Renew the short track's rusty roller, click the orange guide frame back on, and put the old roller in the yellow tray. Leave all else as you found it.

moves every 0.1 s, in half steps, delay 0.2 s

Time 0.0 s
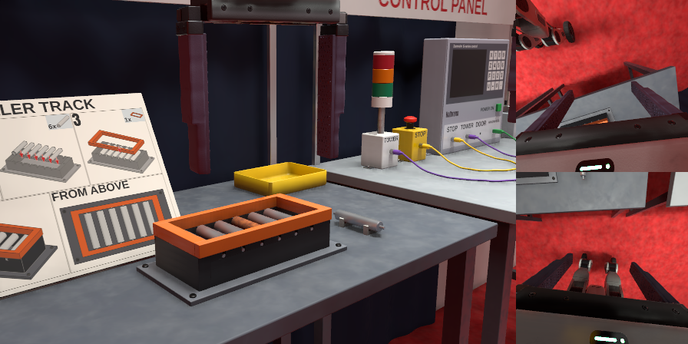C512 R607524439500600500588500548128e674474469 L503525370500600500412500452128e527481303

hold
B503500504
B510500514
B521501528
L497502501 B531501542
R495502501 B540502554
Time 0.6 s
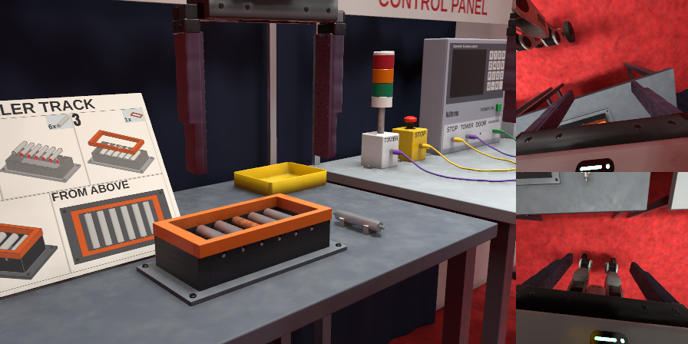C512 R602524441500600500586500551128e667474473 L501525368500600500414500449128e528481302

L498500499 B546502563
B550503569
L499502497 B552504572
B553504572
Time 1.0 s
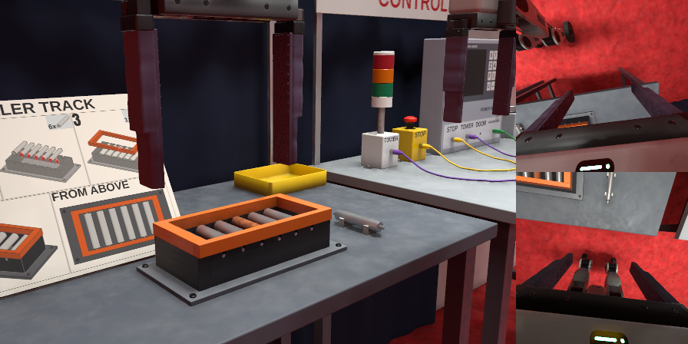C512 R576524446500600500575500566128e635474490 L490525355500600500425500434128e530480295

B551503570
B547503565
B541502557
B534502546
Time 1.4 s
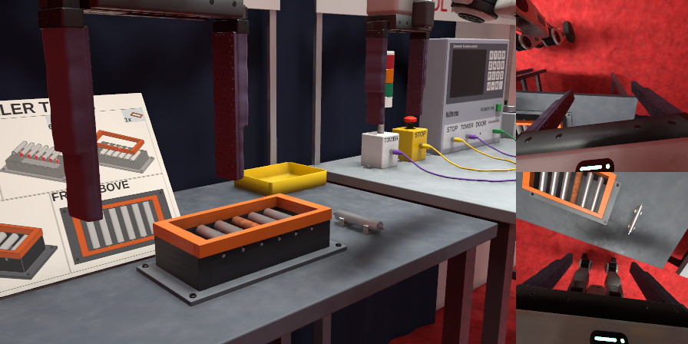C512 R546524446500600500559500581128e594474501 L482525339500600500441500419128e534479289

L502500501 B525501534
B514500520
R504498500 L502498501
L503498502
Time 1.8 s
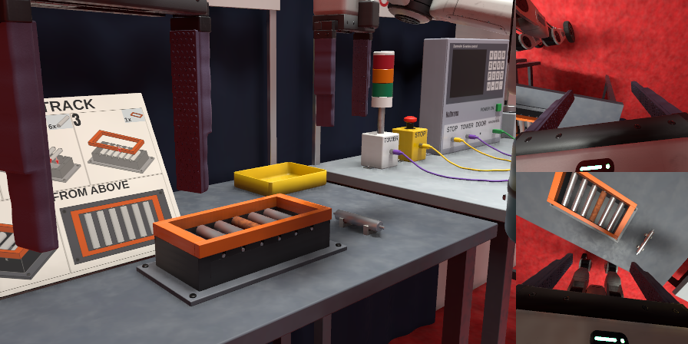C512 R531524444500600500550500587128e573474504 L479526330500600500450500413128e536480286

hold
hold
hold
hold
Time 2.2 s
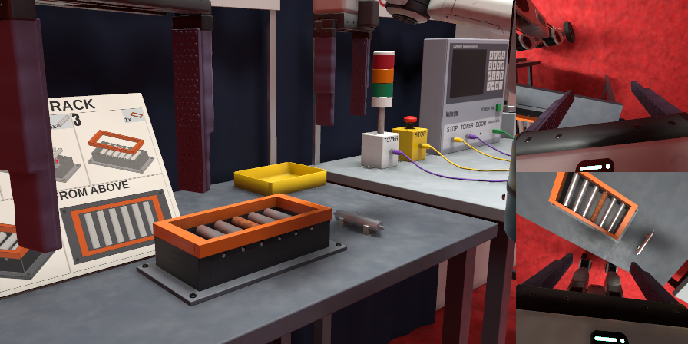C512 R532524444500600500550500587128e573474504 L479525331500600500450500413128e535480286

hold
Le496516500
Le486530503
Le486530503
Le490524501
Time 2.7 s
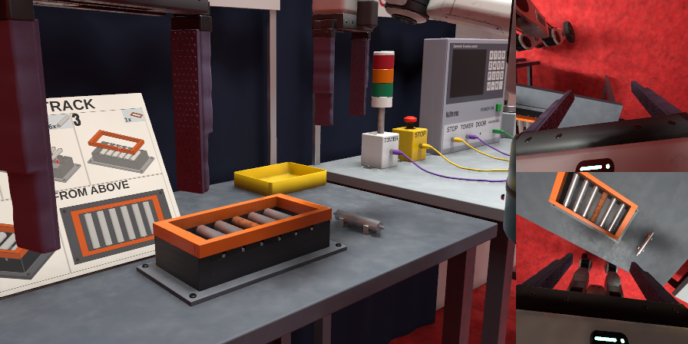C512 R532524444500600500550500587128e573474504 L479525331500600500450500413128e534484286

hold
Le493510500
hold
Le495508501
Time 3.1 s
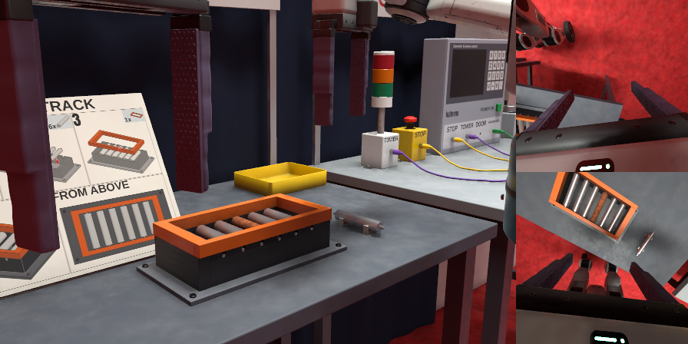C512 R532524444500600500550500587128e573474504 L479525331500600500450500413128e533487287

hold
hold
Le496506500
hold
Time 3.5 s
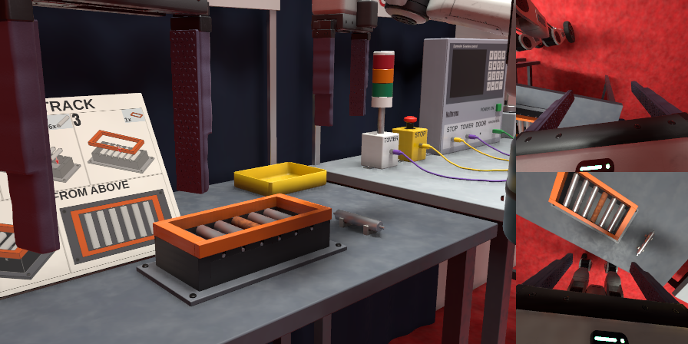C512 R532524444500600500550500587128e573474504 L479525331500600500450500413128e532488287

hold
hold
hold
hold
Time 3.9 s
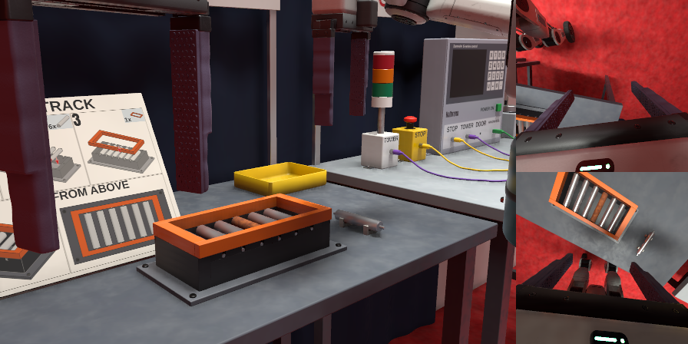C512 R532524444500600500550500587128e573474504 L479525331500600500450500413128e532489287

Le501498498
Le501498498
Le498498499
R502502504500502500460 L501502505500502500460e497502501
R507508520500508500460e517488519 L506508525500512500460e489508507
R513516540500516500460e532484533 L510514546500524500460e482510510
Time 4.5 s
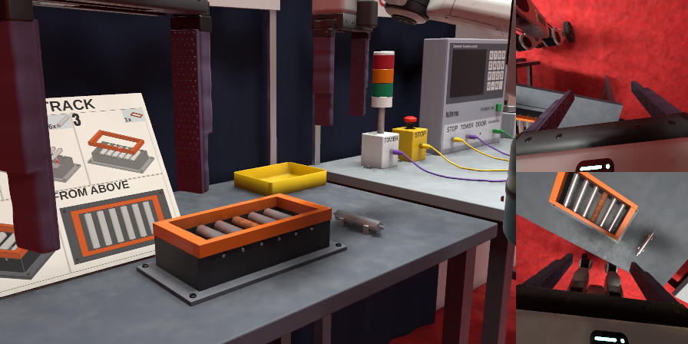C512 R532524444500600500550500586128e573474504 L479526331500600500450500414128e532489287

R518520560500522500500e545494545 L514516562500532500460e475512518
R524526570500526500460 L516520570500536500460
R525528575500530500460 L516520575500536500460
R524528573500528500460 L519524574500536500460
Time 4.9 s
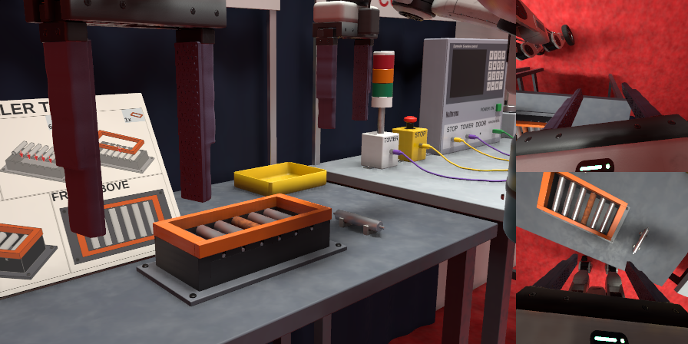C512 R535528454500600500561500579085e582473514 L482529341500600500434500425088e526492291

R518522560500524500469e531512523 L517522573500538500460e480460518
R514516543501518498500e532510524 L517522573501538498480e478448517
R509508524 L520528584503544499500
R502502508500502500500 L524530596501550498500
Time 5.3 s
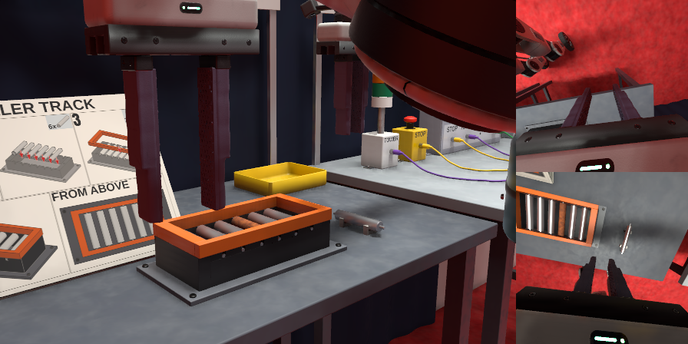C512 R540533468500600500576500566025e592477522 L485532355500600499418499442048e520491296

L520524588500546500500
R500500500 L520524577500540500500
L518524571502536501500
L517522573503536499500
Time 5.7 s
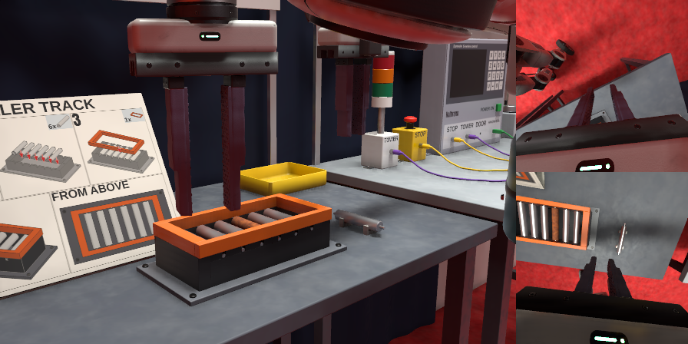C512 R540534470500600500577500564025e593477523 L489538374500600499404500473036e511487306

L516522575501538498500e467496552
L516522575500538500500
L517520573502536501500
L519522574502536501500
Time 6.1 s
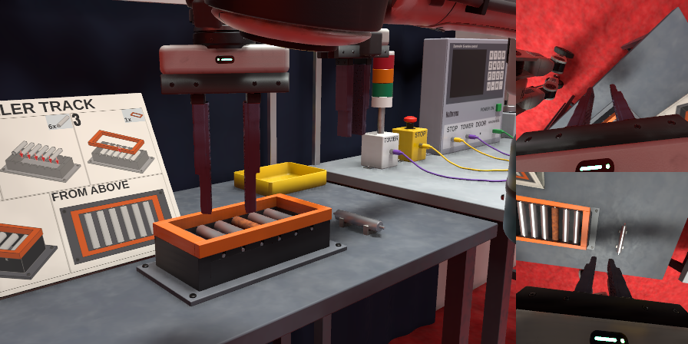C512 R540534470500600500577500564025e593477523 L493543390500600499400500501036e503487319

L516522575502538501500
L517522573500538500500
L517522573500538500500
L516520575502538501500
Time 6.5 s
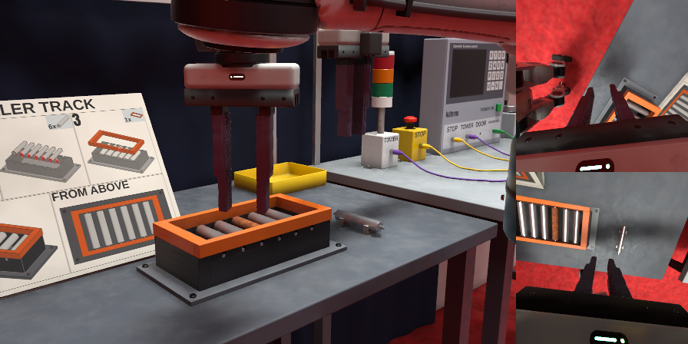C512 R540534470500600500577500564025e593477523 L497549408500600499406500533036e497489334

L517520573503536499500e491502567
L517522573503536499500
L517522573502538501500
L518522571502536501500
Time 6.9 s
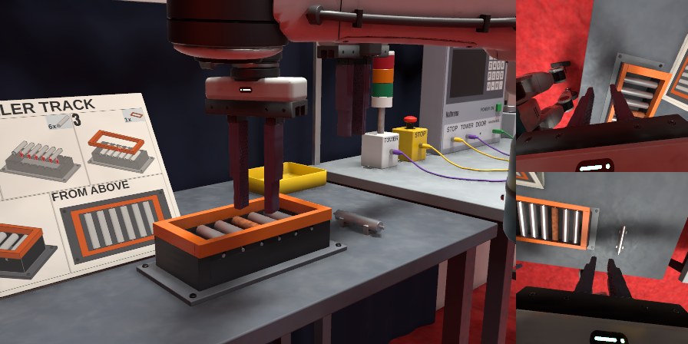C512 R540534470500600500577500564025e593477523 L500553423500600500416501555036e495490350

L515518565502532501500
L512514551502526501500
L507508527
hold
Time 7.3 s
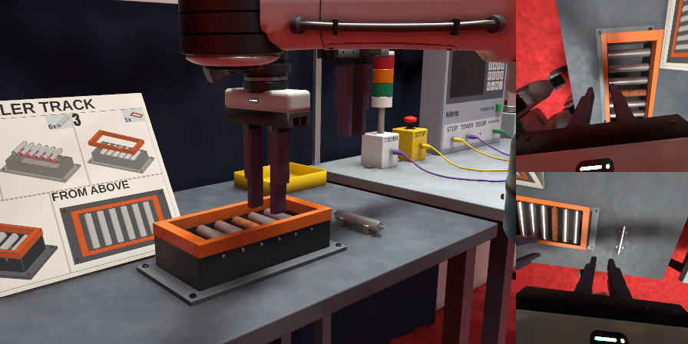C512 R540534470500600500577500564025e593477523 L504557439500600500435500576036e496492364

L500500500500500500500
hold
hold
L499522497
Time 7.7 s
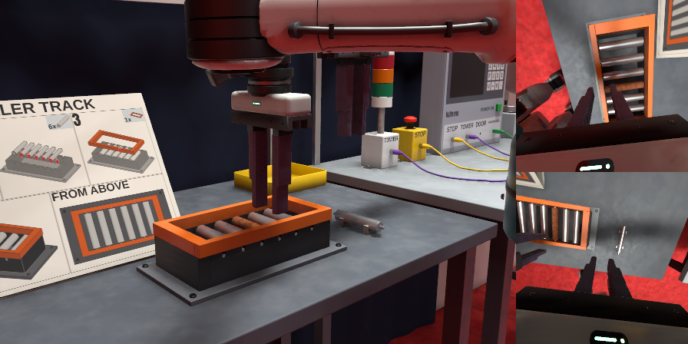C512 R540534470500600500577500564025e593477523 L505558440500600500436500577036e496492365

L499542497
L501544498
L501534498
L501520498
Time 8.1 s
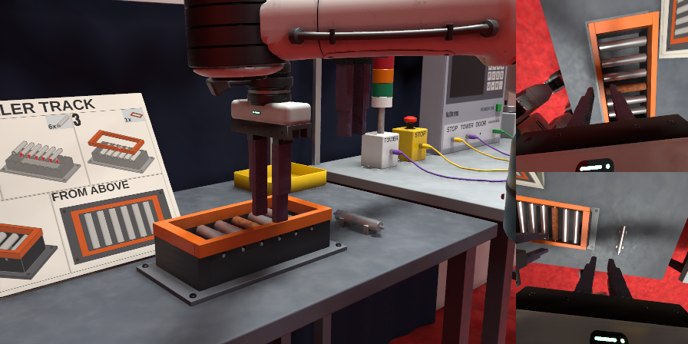C512 R540534470500600500577500564025e593477523 L505564439500600500436500577036e496496365

hold
hold
L500500500500500500464
hold
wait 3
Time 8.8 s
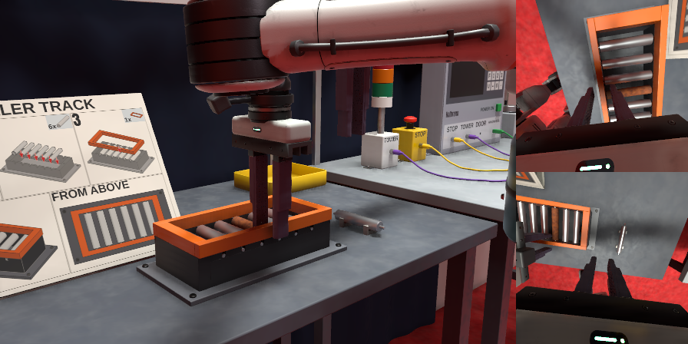C512 R540534470500600500577500564025e593477523 L505567439500600500436500577036e496497364

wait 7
L503500499
hold
hold
L503484499e499484502
L499468497
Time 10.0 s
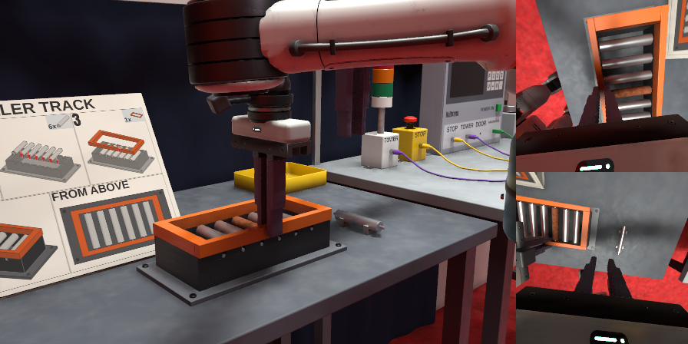C512 R540534470500600500577500564025e593477523 L505567439500600500436500577012e496497365

L490454489
R498500496 L477456480
R484512493 L456470465
R466526487 L440484453502500501500
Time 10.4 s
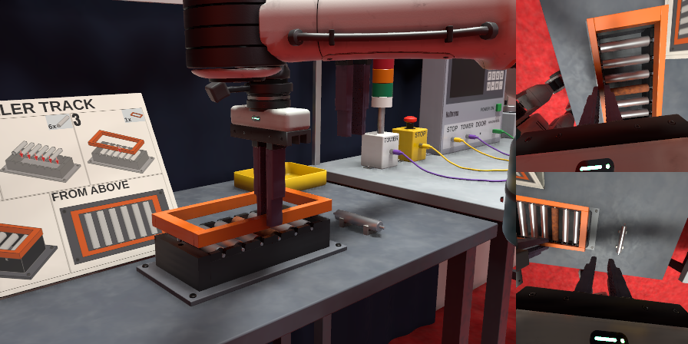C512 R540534470500600500577500564025e593477522 L503561437500600499436501577012e496493362

R447538480 L429492444
R435544473 L425494439
R427550470 L423494438e502492445
R422554470 L423494438e504492451
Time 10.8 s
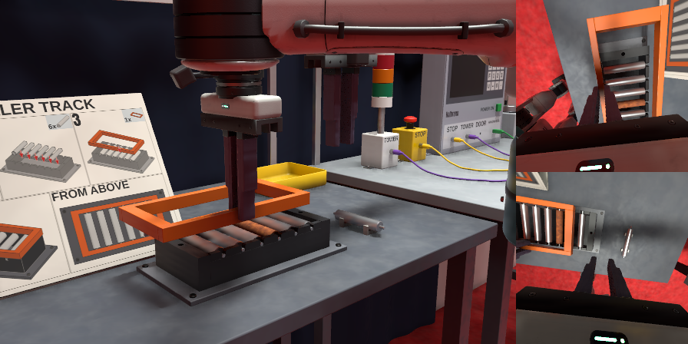C512 R531540466500600500577500564025e584481517 L490557426501600500437500577012e495493350

R419556468 L423494438e504498458
R419556468 L423496438e506500459
R422552470 L425494439e505496468
R430548473 L428494441e506496471
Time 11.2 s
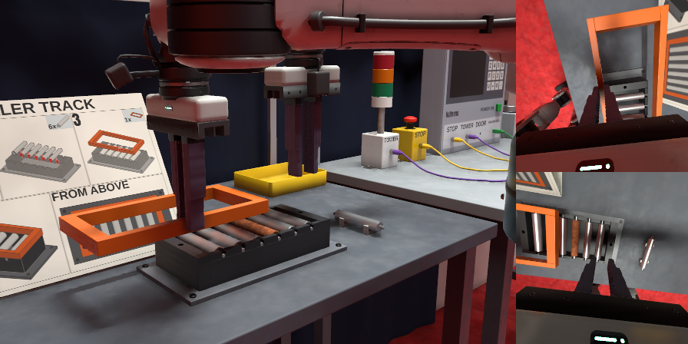C512 R512553459501600500577499564025e571486505 L471557411501600500437501577012e496492340

R443540478 L439494450e503494483
R456530483 L453494462
R476516490 L475496480
L491496495
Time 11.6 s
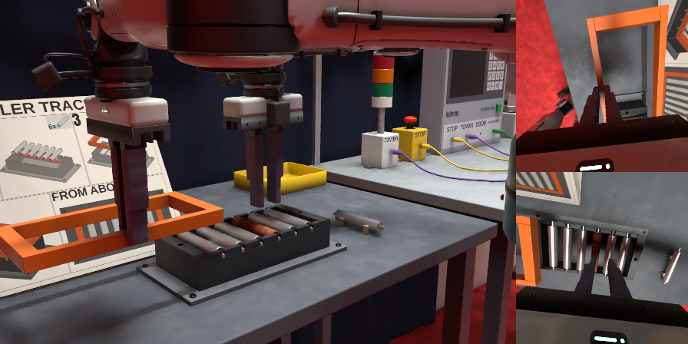C512 R500562454501600500577499564025e563492493 L458556400501600500436501577012e497491336

hold
hold
hold
hold
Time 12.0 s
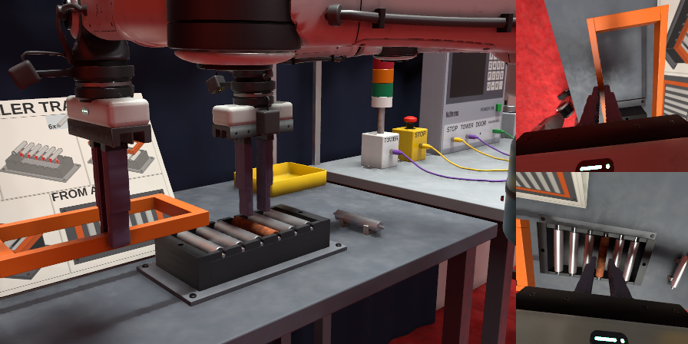C512 R499563453500600500577500564025e563492492 L457556399500600500436500577012e497491336

hold
hold
L499498502
hold
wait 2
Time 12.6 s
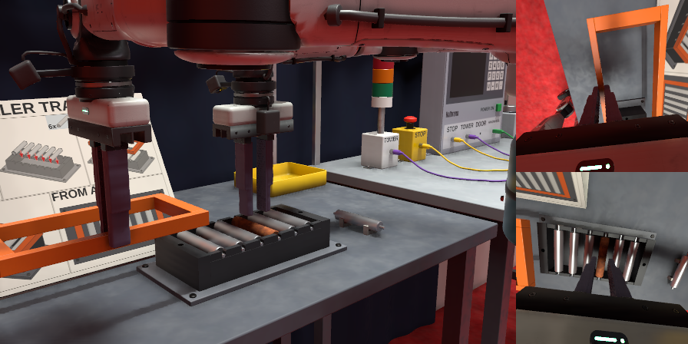C512 R499563453500600500577500564025e563492492 L456556399500600500436500577012e497491336

R499522502
R499542502
R500546500
R499534502
R500518500
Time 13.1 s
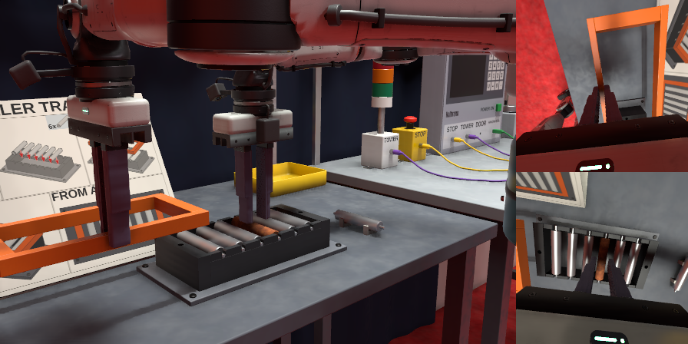C512 R498570454500600500577500564025e563495492 L456556399500600500436500577012e497491336

hold
R502500501
R502500501500500500474
hold
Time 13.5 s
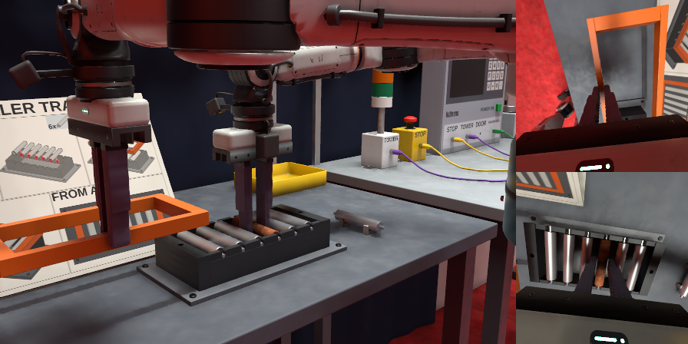C512 R498572454500600500577500564025e563497492 L457556399500600500436500577012e497491336

hold
hold
hold
hold
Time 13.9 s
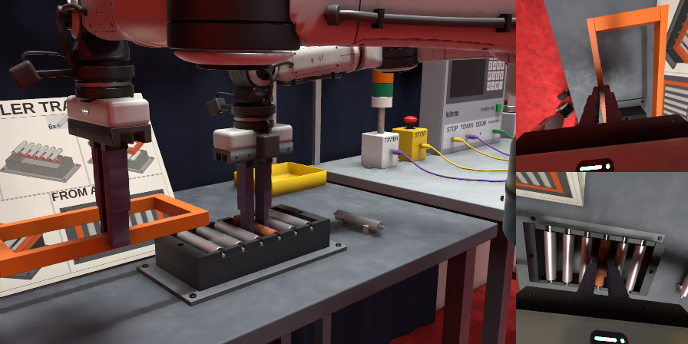C512 R499572454500600500577500564020e563497492 L456556399500600500436500577012e497491336

R500476500
R505452503
R530448520
R557460536
R579478551
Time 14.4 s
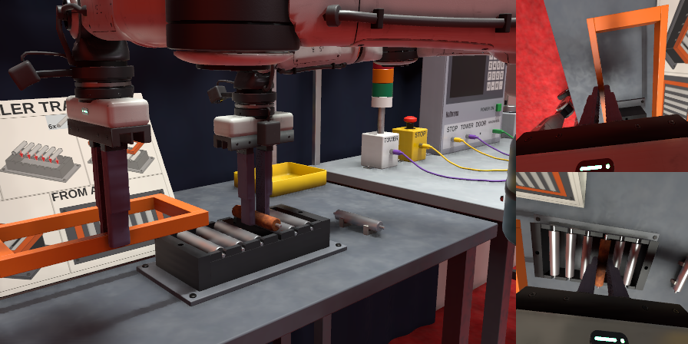C512 R503564456499600500577500564020e565493495 L456556399500600500436500577012e497491336

R591494559
R594502561
R594504561
R589512558
